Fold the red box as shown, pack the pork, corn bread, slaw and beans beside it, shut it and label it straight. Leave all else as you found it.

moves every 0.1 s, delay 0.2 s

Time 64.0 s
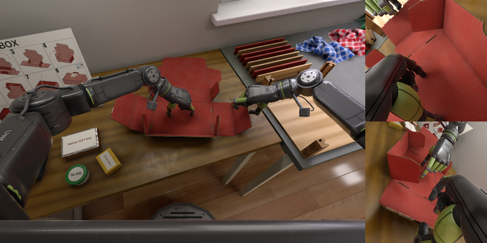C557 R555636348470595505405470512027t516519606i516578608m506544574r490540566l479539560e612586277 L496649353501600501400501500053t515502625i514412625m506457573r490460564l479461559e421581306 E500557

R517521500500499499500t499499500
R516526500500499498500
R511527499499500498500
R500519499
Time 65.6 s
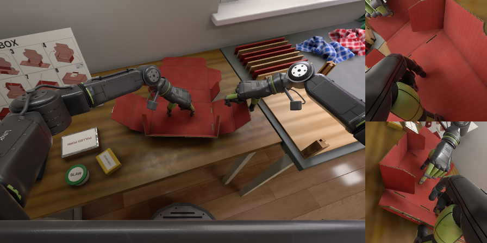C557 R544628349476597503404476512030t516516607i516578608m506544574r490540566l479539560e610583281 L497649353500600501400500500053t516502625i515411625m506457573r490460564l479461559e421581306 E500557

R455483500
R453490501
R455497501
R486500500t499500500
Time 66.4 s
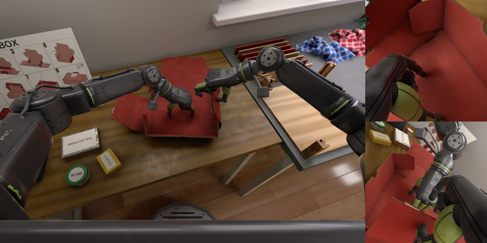C557 R526619349476597503404476512030t516516607i516578608m506544574r490540566l479539560e607581286 L497649352500600500400500500053t516501625i515411625m506457573r490460564l479461559e422581305 E500557

R542527499
R536532499
R530533499
R525512499
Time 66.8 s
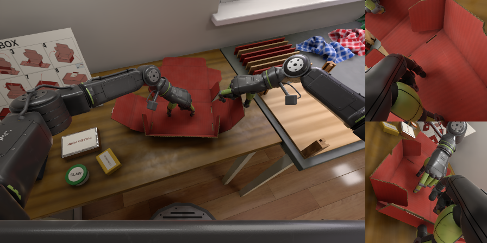C557 R545629348476597503404475512030t516516607i516578608m506544574r490540566l479539560e611584279 L497649353500600501400500500053t515502625i515411626m506457573r490460564l479461559e421581306 E500557

R522482500
R513463505501500498500e509482501
R500459511502500497500e503481510
R488472524504499494500e490487522
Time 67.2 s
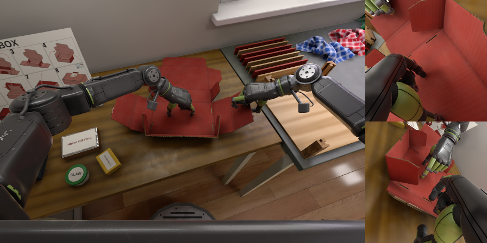C557 R556630349476597503404476512030t516516607i516578608m506544574r490540566l479539560e614581277 L497649352500600501400500500053t516502625i515411626m506457573r490460564l479461559e421581306 E500557

R480490537506498490500
R477500544507498488500
R477502544507498488500
R476507542507498490500
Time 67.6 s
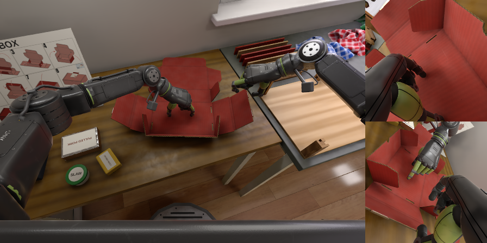C557 R551621361487599510401486508030t516516607i516578608m506544574r490540566l479539560e605578290 L497649353501600501400501500053t515502625i515411626m506457573r490460564l479461559e421581306 E500557

R474513539506499492500
R472521533504499495500
R471526526
R480520515
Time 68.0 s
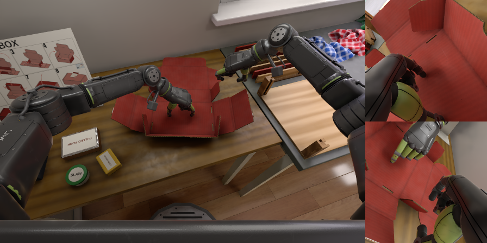C557 R540625379500598518400499506030t516516607i516578608m506544574r490540566l479539560e587576303 L497649352501600500400501500053t516502625i515411626m506457573r490460564l479461559e421581305 E500557

R492509505
hold
hold
hold
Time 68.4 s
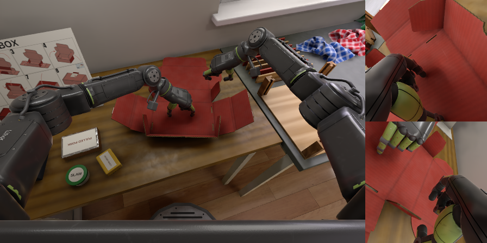C557 R534632384500598519400500505030t516516607i516578608m506544574r490540566l479539560e579577306 L497649352500600500400500501053t516501625i515411625m506457573r490460564l479461559e422581305 E500557

hold
hold
R501500501
hold
hold
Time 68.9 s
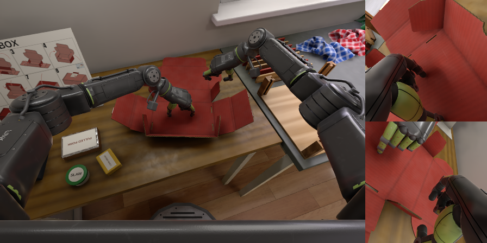C557 R534632384500598519400499505030t516516607i516578608m506544574r490540566l479539560e578577306 L497649352500600500400500500053t515501625i515411625m506457573r490460564l479461559e421581305 E500557

hold
R501510499497501500500t501505500i500496500
R502519499495501500500
R501521499496500500500i501495500
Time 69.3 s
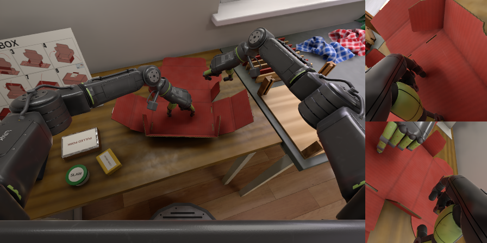C557 R534634385500598518400499506029t516517607i516577608m506544574r490540566l479539560e577578307 L497649352500600501400500500053t515501625i515411625m506457573r490460564l479461559e421581305 E500557

R501517499t501503500i501495500
R501512499i500495500
R501506500t500502500i500495500
R500502500t500502499i501495500
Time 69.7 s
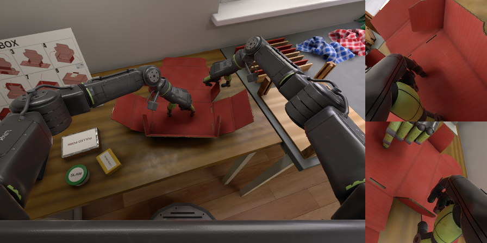C557 R534641384500599514400500506021t517522607i517571608m506544574r490540566l479539560e571579308 L497649352500600500400500500053t516501625i515411625m506457573r490460564l479461559e422581305 E500557

Rt500503499i501495500
Rt500503500i500495500
Rt500503500i500495500
Rt500503500i500495500
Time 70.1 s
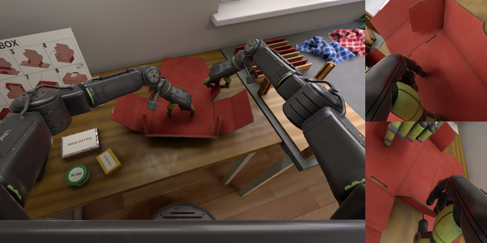C557 R534642384501599514400500506015t517525606i518565608m506544574r490540566l479539560e570579308 L497649352500600501400500500053t516501625i515411625m506457573r490460564l479461559e422581305 E500557

Rt501504500i501495500
R501499499t501504500i501495500
Rt501504500i501495500
Rt500504500i500495500
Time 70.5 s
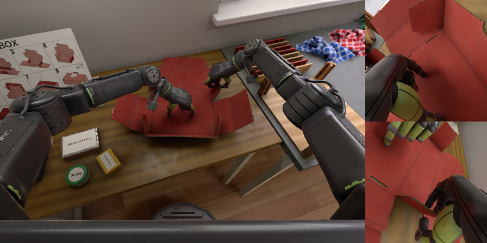C557 R534642384501599514400500506008t518529607i518559608m506544574r490540566l479539560e571579308 L497649352500600500400500500053t516501625i515411625m506457573r490460564l479461559e422581305 E500557

Rt500504500i501495500
Rt500504500i501495500
Rt500504500
Rt500502500i500499500
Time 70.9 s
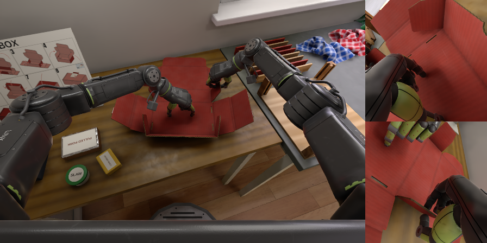C557 R534642384501599514400500506000t518534607i519553608m506544574r490540566l479539560e571579308 L497649352500600500400500500053t515501625i515411625m506457573r490460564l479461559e422581305 E500557

Rt500504497i500495496m500500499r500500499l500500499
Rt501509494i502490493m500500497r500500497l500500497
Rt502512492i503487491l501500497
Rm500500497r500500497
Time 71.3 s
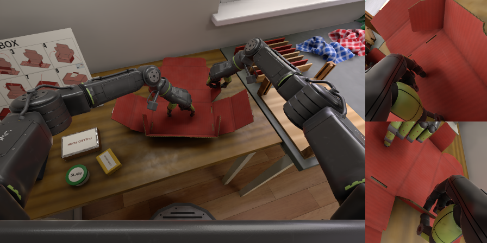C557 R534642384500599514400500506000t518535606i519552608m507544573r490540564l479539558e571579308 L497649352500600500400500500053t515501625i515411625m506457573r490460564l479461559e422581305 E500557

Rt501513493i503487492m500500497r500500497l501501497
Rm500500497
Rm500500497r500500497
R496497497501501500500m500500497r500500497l500500498
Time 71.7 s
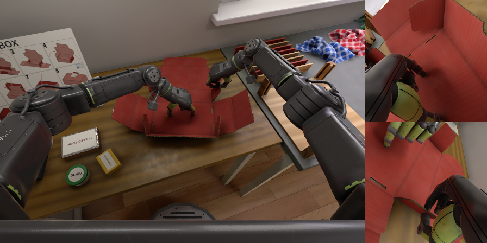C557 R534642384500599514400499505000t518536606i519552608m507544569r490540561l479540555e571579308 L497649352500600501400500501052t515501625i515410625m506457573r490460564l479461559e422581305 E500557

R487493493502501500500
R487491488503500500500i503487491m500500497r500501497l500500498e523504492
R491491485504500500500
R494493482505500500500i502491493m500500497l500501499
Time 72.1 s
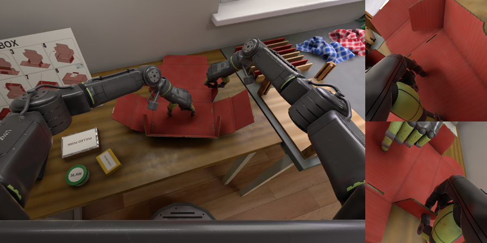C557 R530639382501598517400500506000t517535606i520549607m507545567r490540558l479540553e577581305 L497649352500600500400500501052t515501625i515410625m506457573r490460564l479461559e421580305 E500557

R494494479505500500500
R494496476505500501500i502492494m500500497r500501499l500501499
R493499476505500501500l500501499
R494503476505499500500
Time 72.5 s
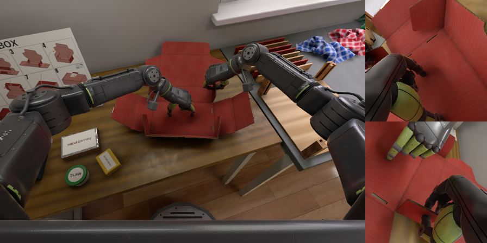C557 R529636375501597526400500506000t515534607i520548607m507547565r490541557l478541552e589583299 L497649352500600500400500501052t515501625i515410626m506457573r490460564l479461559e421580305 E500557

R496506476505499500500t505515491m500499499r499501499
R498507477505500500500m500499499
R498508479504500500500r499501499
R498510480504499500500
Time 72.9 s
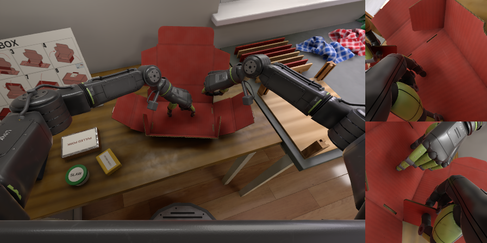C557 R527637367501594534400499506000t516536606i519550608m507546563r490542556l478541551e597585293 L497649352500600500400500501052t515501625i515410625m506457573r490460564l479461559e421581306 E500557

R498510481504499500500t503513493r500501500
R499511483504500500500
R499510485503500501500
R499509488
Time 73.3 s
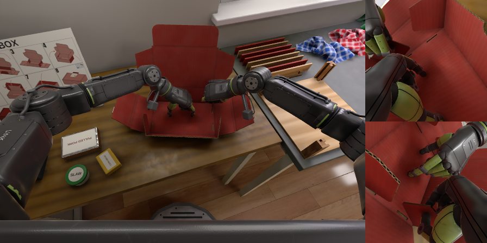C557 R527640361501591541400499506000t517536605i519550608m507545563r490543556l478542551e601587288 L497649352500600500400500501052t515501625i515410626m506457573r490460564l479461559e421581306 E500557

R498509492500499500500
R498507495
hold
hold
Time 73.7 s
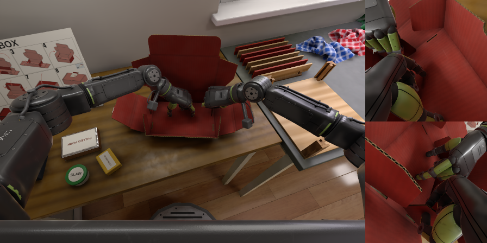C557 R527642358501590543400498505000t517536605i519550608m507545562r490543556l478542551e603588286 L497649352500600500400500501052t515501625i515410625m506457573r490460564l479461559e422581306 E500557

Ri503489492 L498503497t500494500i500502500
L498492497t501479500i501517500m500500498r500500499l500500499
L498475495t502463496i503535496m500500497r500500497l500500498e491481505
L496459494t503454489i504544489m500500497l501500497
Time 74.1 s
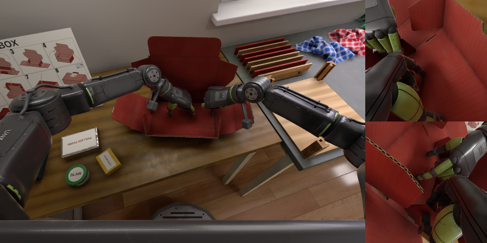C557 R527642358501590543400498505000t518536605i519550608m507546562r490543556l478542551e603588285 L496648351498600500400498501044t515494625i515413626m506457573r490460564l479461558e421580305 E500557

L494454492m500500497r500500497
L494455492500499500500t499526499i498476493m500500504r500500504l500500503
L488461487500498497500t499528495i498474488
L480469481500498492500t499523488
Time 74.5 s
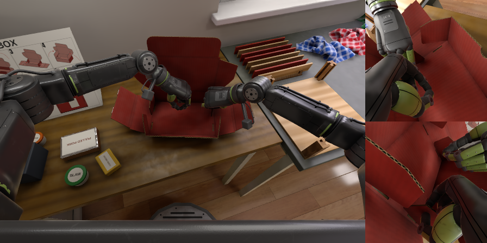C557 R527642357501590543400498505000t518536605i519550608m507546562r490543556l478542551e603588285 L494629349498600500400498500000t517461619i517446618m506457570r490460562l479461556e413569306 E500557

L471484476500498488500t501497493i501502490m500500501r500499500l501500500e457502474
L466499473500497486500t502482503i503515492m500500497r500500497l501500497e454509465
L474504480500497489500t501505505i500498500m500500501r500500501l501500500
L489503491499499495500t499508494m500500501r500501501l500500501
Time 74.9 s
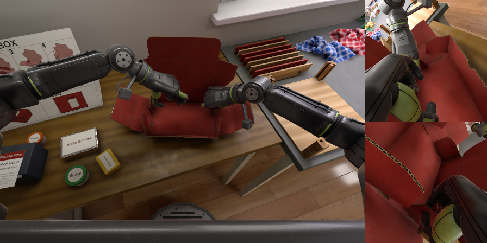C557 R527642357501590543400498505000t518536605i519550608m507546562r490543556l478542551e603588285 L484622339513599501401513496018t517477614i517430605m506457573r490459565l479461559e395569295 E500557

L500500498t498511491r500500502
hold
R501500500500500500500t502512494i503489491 L500499499500500500500t500501497
L499499499
